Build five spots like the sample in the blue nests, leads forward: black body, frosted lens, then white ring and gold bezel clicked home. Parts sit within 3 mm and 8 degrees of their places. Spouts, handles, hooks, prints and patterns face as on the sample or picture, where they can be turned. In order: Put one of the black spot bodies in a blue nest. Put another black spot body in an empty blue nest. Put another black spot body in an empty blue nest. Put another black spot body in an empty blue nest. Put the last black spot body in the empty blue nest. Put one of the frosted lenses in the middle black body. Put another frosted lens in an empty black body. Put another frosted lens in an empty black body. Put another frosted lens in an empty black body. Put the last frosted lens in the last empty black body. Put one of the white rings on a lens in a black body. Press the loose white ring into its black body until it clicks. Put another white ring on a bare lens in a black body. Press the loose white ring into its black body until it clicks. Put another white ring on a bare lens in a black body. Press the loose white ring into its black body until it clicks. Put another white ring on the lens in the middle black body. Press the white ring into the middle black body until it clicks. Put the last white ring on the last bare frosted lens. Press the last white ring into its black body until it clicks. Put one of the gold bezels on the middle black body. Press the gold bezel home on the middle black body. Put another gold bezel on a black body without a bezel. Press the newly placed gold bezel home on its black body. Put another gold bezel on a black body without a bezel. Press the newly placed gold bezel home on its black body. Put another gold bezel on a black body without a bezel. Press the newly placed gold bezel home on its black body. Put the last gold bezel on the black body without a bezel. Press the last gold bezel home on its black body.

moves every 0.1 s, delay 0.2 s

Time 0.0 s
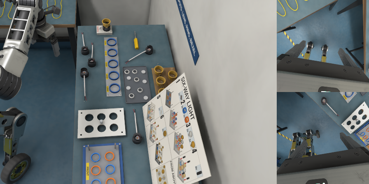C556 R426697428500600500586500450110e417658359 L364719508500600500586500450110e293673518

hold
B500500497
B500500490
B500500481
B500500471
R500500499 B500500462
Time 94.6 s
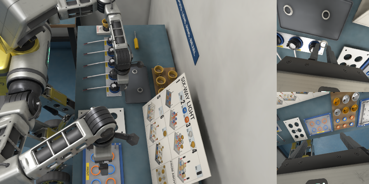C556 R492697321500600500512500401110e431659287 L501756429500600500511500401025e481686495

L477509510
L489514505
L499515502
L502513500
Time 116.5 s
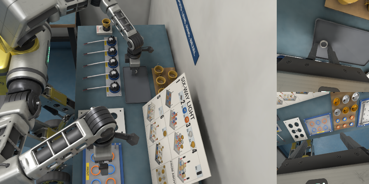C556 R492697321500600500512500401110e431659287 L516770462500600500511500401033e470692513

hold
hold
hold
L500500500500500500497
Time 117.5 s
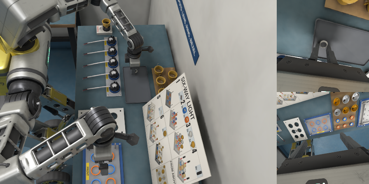C556 R492697321500600500512500401110e431659287 L516767463500600500511500401025e469690513

L476478535
L473484541
L471488544e458493532
L470490544e456494528
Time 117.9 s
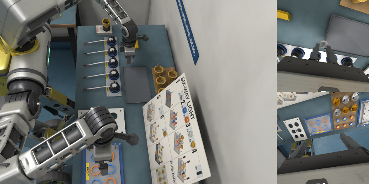C556 R492697321500600500512500401110e431659287 L507759474500600500511500401025e461686522

L470493544
L470496544
L470497544
L471500544
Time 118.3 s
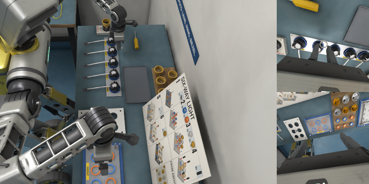C556 R492697321500600500512500401110e431659287 L492755496501600500511500401025e434685537

L475506538
L480511529
L490514516
L499515506
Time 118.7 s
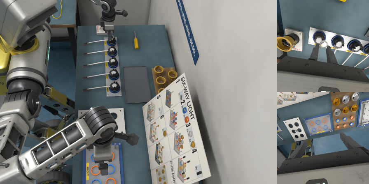C556 R492697321500600500512500401110e431659287 L481757512500600500511500401025e416687541

L503513501
L502510500
L501505500
hold
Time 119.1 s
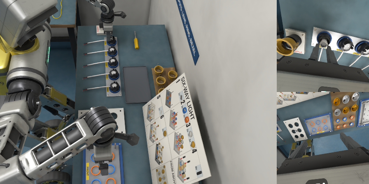C556 R492697321500600500512500401110e431659287 L481762514500600500511500401025e416687540

hold
hold
L501500499
hold
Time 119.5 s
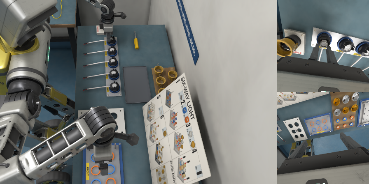C556 R492697321500600500512500401110e431659287 L481763514500600500511500401025e417688540

hold
hold
L500500500500500500504
hold
hold
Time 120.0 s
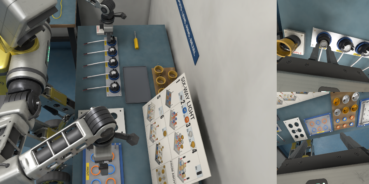C556 R492697321500600500512500401110e431659287 L481763513500600500511500401028e417688540

hold
L500496500
L500490500
L503489500
L509496501
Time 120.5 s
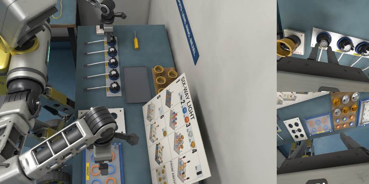C556 R492697321500600500512500401110e431659287 L481761513500600500511500401029e417687540

L510501501500500500471
L505502501
L501503500
L500505500
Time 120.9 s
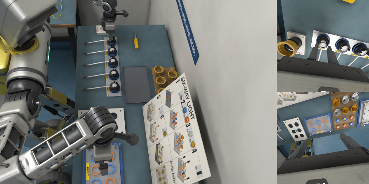C556 R492697321500600500512500401110e431659287 L484760514500600500511500401020e419687540

L500506500
L501504500
L502503500
L503503500
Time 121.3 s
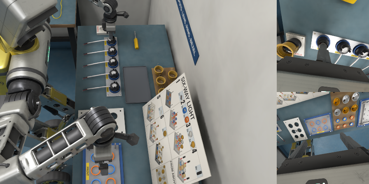C556 R492697321500600500512500401110e431659287 L484761514500600500511500401000e420687540

L503503500
L504503500
L504504500
hold
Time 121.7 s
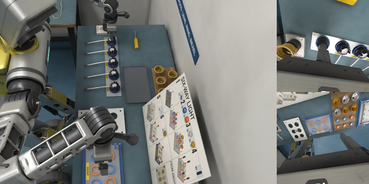C556 R492697321500600500512500401110e431659287 L485762514500600500511500401000e421687540

hold
L502503500
L502502500
L503501500
L504501500
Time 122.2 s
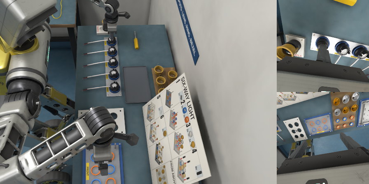C556 R492697321500600500512500401110e431659287 L485762514499600500511500401000e422687540

L502500500
L501498501
L499496501
L497494500
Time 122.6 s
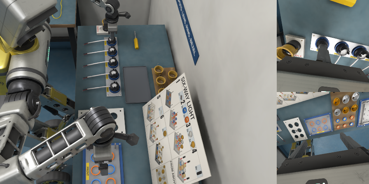C556 R492697321500600500512500401110e431659287 L486761514500600500511500401000e422687540

L497495500
L499498500500500500530
hold
hold
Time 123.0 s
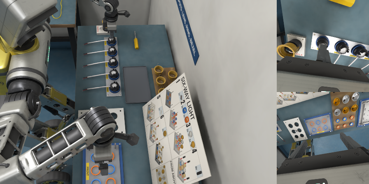C556 R492697321500600500512500401110e431659287 L485759514500600500511500401000e420687540

hold
hold
hold
L500501499499500500470
L500503499
